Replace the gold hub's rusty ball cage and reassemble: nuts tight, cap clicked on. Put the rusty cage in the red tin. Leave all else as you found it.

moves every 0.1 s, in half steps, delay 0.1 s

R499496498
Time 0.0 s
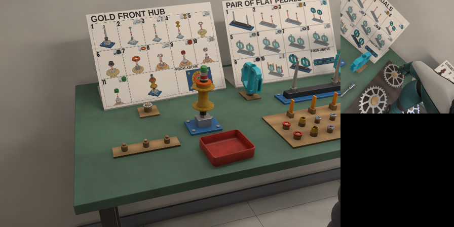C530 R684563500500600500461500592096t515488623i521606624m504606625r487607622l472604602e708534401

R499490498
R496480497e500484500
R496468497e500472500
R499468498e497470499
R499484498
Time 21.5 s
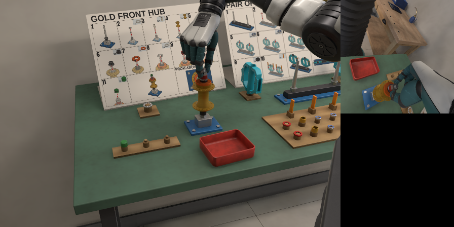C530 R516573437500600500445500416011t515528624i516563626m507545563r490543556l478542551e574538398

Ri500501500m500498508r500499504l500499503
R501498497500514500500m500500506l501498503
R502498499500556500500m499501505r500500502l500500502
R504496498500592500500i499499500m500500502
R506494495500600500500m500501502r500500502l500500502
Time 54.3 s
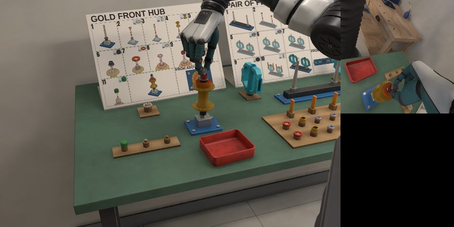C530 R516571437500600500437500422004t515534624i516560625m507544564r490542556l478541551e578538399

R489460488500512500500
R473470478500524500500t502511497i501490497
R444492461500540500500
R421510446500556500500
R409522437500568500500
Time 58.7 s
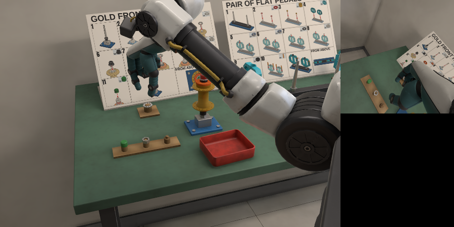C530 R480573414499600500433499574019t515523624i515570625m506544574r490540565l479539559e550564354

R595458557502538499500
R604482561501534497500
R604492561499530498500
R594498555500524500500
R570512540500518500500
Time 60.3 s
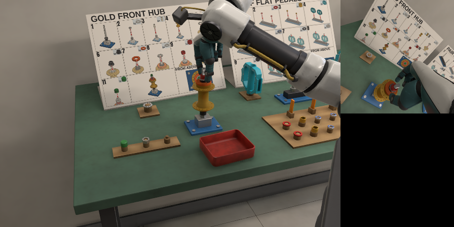C530 R516575437500600500473500596018t515524624i515570625m507543574r490540566l479539559e584563374

Rt500511500i500489500
Rt500503500i500496499
Rt501506498i501493497m500500498r500500498l500501498
Rt501512496i502488495m500500497r500500497l501500497
Ri502488496m500500497l501500497
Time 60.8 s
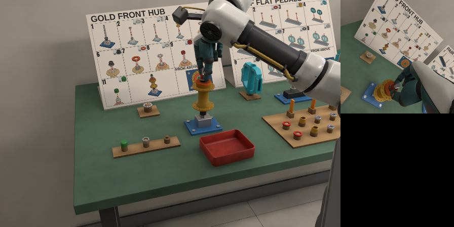C530 R516575437500600500473500596004t515533624i516560625m507544573r490540565l479539558e584563374

Rt501512496m500500497r500500497l501501497
R498494496m500500497r500500497l501500498
R499488498m500500497l500500498
R499478498i502488496m500500497r500501497l500500498
R499458498
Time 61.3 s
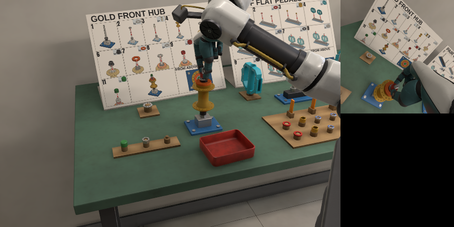C530 R516574437500600500473500596003t515534623i516560625m507544569r490540560l479539554e584562375

R496446497m500500497r500501497l500501498
R482454496
R460472496m500500497r500501498l500501498
R428500496499502498500
R403526496
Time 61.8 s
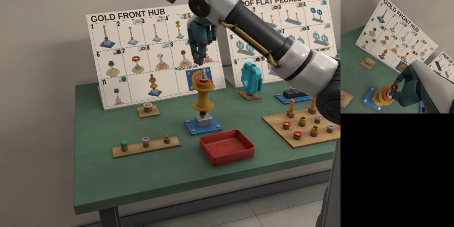C530 R510565437500600500473500596003t515534623i516560625m507544565r490541557l478541552e575561376

R395550493m500501498r500501499l500501499
R404570493
R430592495
R456608498
R481616498
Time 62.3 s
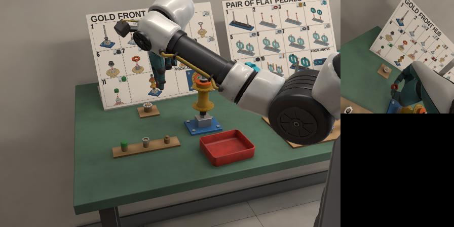C530 R488580436501600499474501597004t515534623i516560625m507545562r490542556l478542550e551560364

R496614497
R503590496
R503564496
R501536497
R501520497
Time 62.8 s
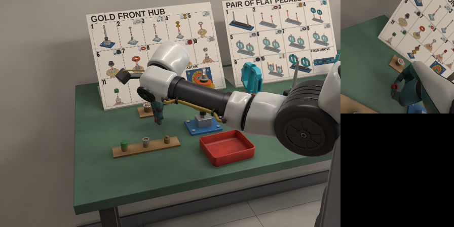C530 R485607436501600500474501597004t515534623i516560625m507545562r490542556l478542550e552563360

R503512496
R503512496
R502510499
R502508499
hold
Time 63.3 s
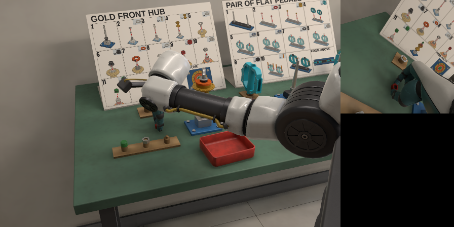C530 R485612436500600500474500597004t515534623i516560625m507545562r490542556l478542550e552563359

R501500497
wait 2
R501500497500498500500t501508498i501492498
Rt500502499i500498499
Rt500499500i500501500
R501498497t500497500i500504500
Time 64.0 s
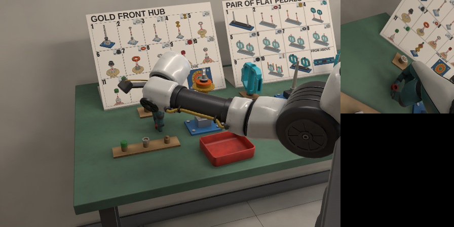C530 R485612436500600500473500596005t515533624i516560625m507545562r490542556l478542550e552563359

R501486497t500495500i500506500m500500501
R501470497t500482500i499519500m500500502r500498503l500499501
R501440497t500484501i499517501m500498507r500498506l501498505
R501414497i500511501m500498508r500499505l501497505
R501388497t500496500m499499507r500500503l501499506
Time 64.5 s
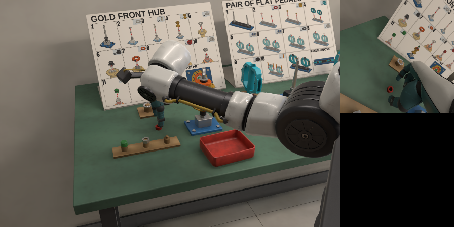C530 R485603436500600500473500596030t515516624i515578625m507543567r490540560l478540553e553563360

R502370499m499501505r500500502
R508366498r500500502l500500503
R519368497r500500502
R548386498m500500501r500500502l500500502
R579414500r500500502
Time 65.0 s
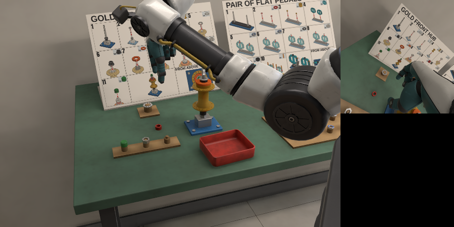C530 R488570436499600500473499596032t515514624i515579626m506544573r490541564l478539559e549559365

R607446503r500500502
R618476502
R597504500
R563528497
R529554496
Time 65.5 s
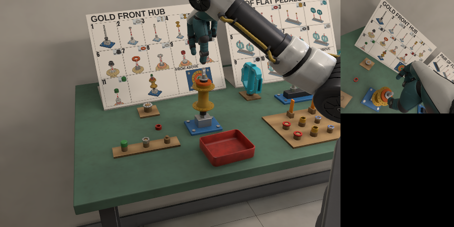C530 R512562437500600501473499596032t515514624i515579626m506544574r490541566l478539560e574560377

R507570496
R499568498
R499554498
R500528500
R501512497
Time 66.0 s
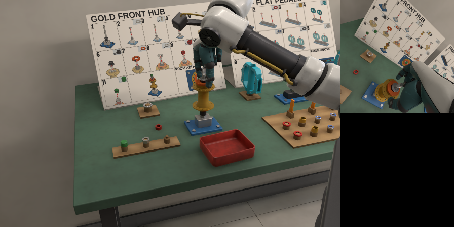C530 R516578437500600500473500596032t515514624i515579626m506544573r490541566l478539560e584563373

Rm500500501
hold
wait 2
Rm501500501
R496496497
hold
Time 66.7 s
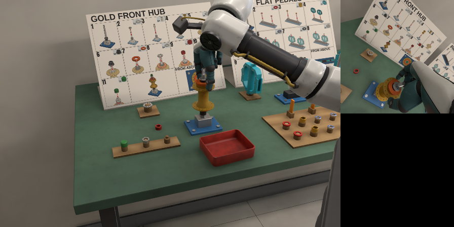C530 R516580437500600500473500596032t515514624i515579626m506544574r490541566l478539560e585564373

hold
Rt501505501i500495500
R497496499m499500499
Rt500505500i499494499
R496496497t500505500i500494500
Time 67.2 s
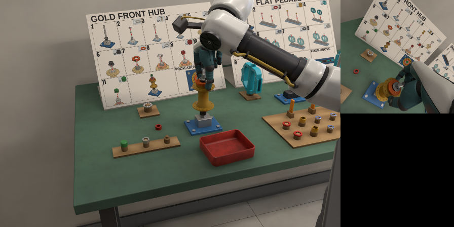C530 R516580437500600500473500596026t515518625i515575626m506544575r490541566l478539560e584564373

Rt500505500
Rt500501500i500499500
Rt500504499i500495499m500500499r500500499l500500499
Rt501509498i501491498m500500497r500500497l501500497
Rt501511498i501489498
Rm500500497r500500497
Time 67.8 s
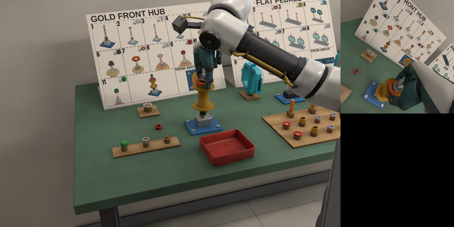C530 R516580437500600500473500596022t515521624i515572625m506544574r490541565l479539559e584564373

Rt500512498i501488498m500500497r500500497l501500497
Rt501512498m500500497
Rm500500497r500500497
R496490497m500500497r500500497l500500498
R496482497
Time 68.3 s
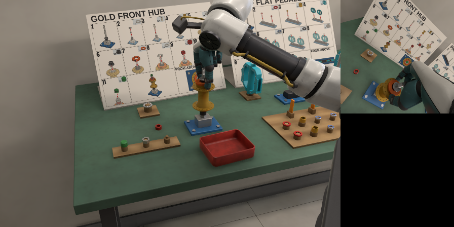C530 R516580437500600500473500596021t515521624i515571626m506545570r491540560l480539555e584564373

R498474496m500500497r499501498l500500498
R498476496m500500497r499501498l500501498
R499482498
Rt501509498i501491498m500500497r500501499
Rt501506499i501495499r500502500l500501500
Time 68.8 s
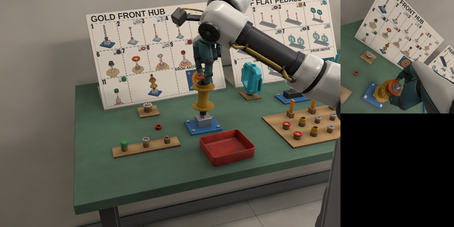C530 R516575437500600500473500596021t515522624i515571626m506545566r490541557l479540552e583563374

Rt501504499i501496499m501500500r500501501l500501501
Rt501505499i501495499m500500502r500500502l500500502
hold
R501492497
R501486497r500500501
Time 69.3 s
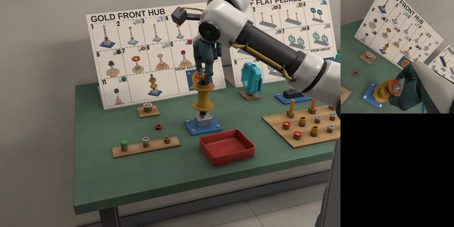C530 R516575437500600500473500596022t515521624i515572625m506545566r490542558l478541553e583563374

R502472499m500499501
R501454497
R495450494
R486460485
R467482470
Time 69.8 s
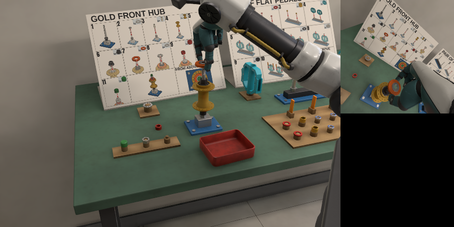C530 R516566437500600500473500596022t515521624i515572625m506544567r490542559l478541554e582560377

R444506452
R426528439
R418546432
R425568437
R443590451
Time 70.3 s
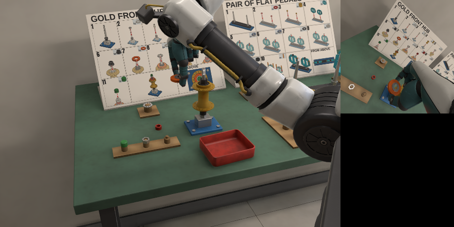C530 R500571425500600500473500596022t515521624i515571625m506544567r490542559l478541554e560566360

R466600468t500506499i500494499
R486598485
R497578495t501507499i501493499m500501499
R502552495t501508499i501491498m500501498r500501499l500500499
R500526496t501507499i501493499r500501498
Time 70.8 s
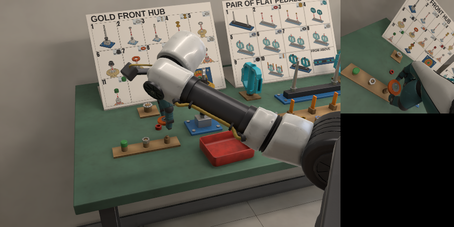C530 R492597418500600500473500596022t515521624i515571625m506544566r490542559l478541554e559570346

Rt500505499i500495499r500500499
Ri501495499m500500501l501500500
Rr500499501l501500501
hold
hold
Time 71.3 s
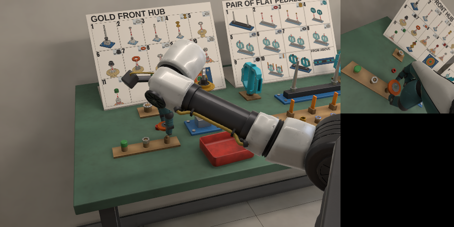C530 R491600417500600500473500596022t515521624i515571625m506545566r490542559l479541553e560570345

hold
R502496499
hold
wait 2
R501510497
R502524499
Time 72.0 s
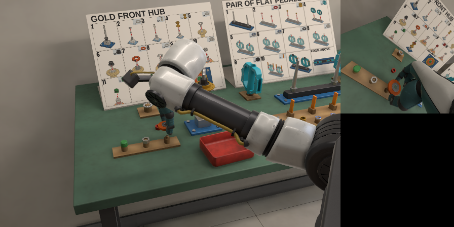C530 R492600418500600500473500596022t515521624i515571625m506545566r490541559l479541554e560570346

R502530499
R502524499
R501520497
R501516497
R501514497
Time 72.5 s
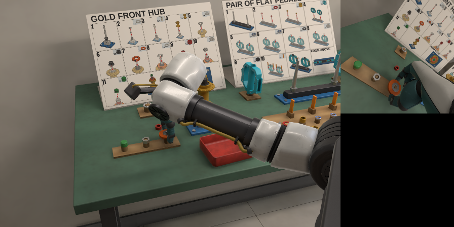C530 R492606418500600500473500596022t515521624i515571625m506545566r490541559l479541554e561571345

R499514498
R499514498
R501514497
R501508497
hold
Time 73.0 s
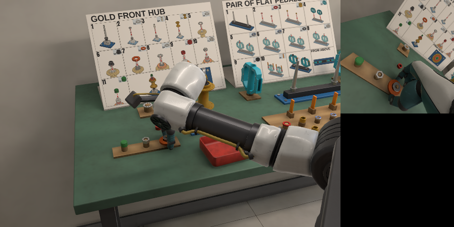C530 R492611418500600500473500596022t515521624i515571625m506545566r490541559l479541554e562571345

Rt500507499i500494499
Rt501508499i501493499m500500499l500500499
Rt501507499i501494499r500501499
Rt500502500i500498500r500500499l500501500
Rt500499500i500501500m500500501r500500501l500500501
Rt500497500i500504500m500500501r500499501
R501498497t500496500i500504500
R501486497t500497500
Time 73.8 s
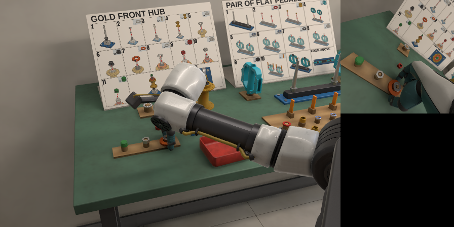C530 R492612418500600500473500596025t515519624i515573625m506545566r490541559l478541554e562571345

R499472498i500502500
R499458498i500502500m500499503r500500502l500500502
R501450497500502500500m500499505l501499504
R501434497500506500500m500500505
R499416498500510500500i500501500m500500504r500500502l501499503
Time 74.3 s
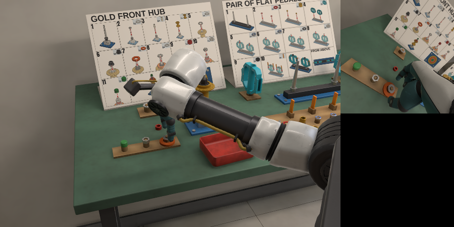C530 R492603418500600500474500597029t515516624i515576625m506544570r490541561l479540557e561571345

R499396498500516500500m500500503l500500502
R502382499500522500500r500500502l500500502
R509374504501528497500r500500502
R521380514501534497500m500500501
R544402533499536498500r500500502
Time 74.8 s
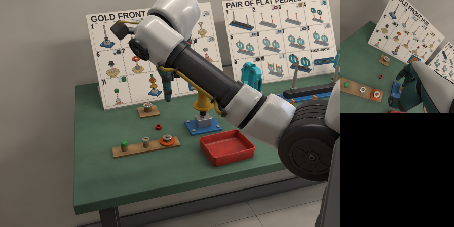C530 R493574419500600500494500600029t515516624i515577625m506544574r490541564l479539560e550566349

R565428552500536500500
R582458563500532500500r500499501
R588480567500528500500
R569506552499520498500
R543526532499514498500
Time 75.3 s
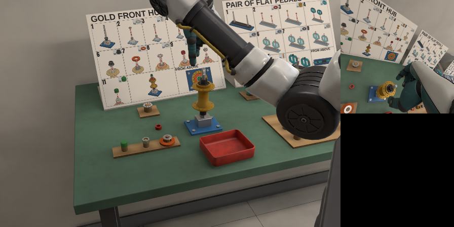C530 R512561434500600500523500597029t515516624i515577625m506544574r491540566l479539560e555560368

R520550512502510499500
R504562500502506499500
R500560496500504500500
R501546497500504500500
R502524499
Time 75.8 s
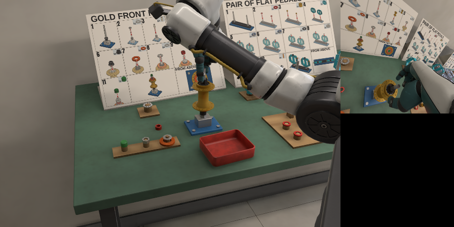C530 R516576437500600500530500595029t515516624i515577625m506544574r491540566l479539560e564563368

hold
hold
hold
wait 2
Rt500512500i500489500
hold
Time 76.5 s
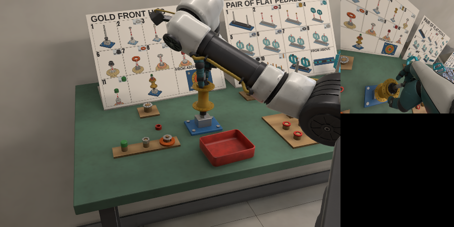C530 R516578437500600500530500595029t515516624i515577625m506544574r491540566l479539560e565564367

Rt500511500i500489500
Rt500510500i501489500
Rt500501500i500498500
Rt501509497i502490497m500500498r500500498l500500498
Rt502517494i503484494m500500497r500500497
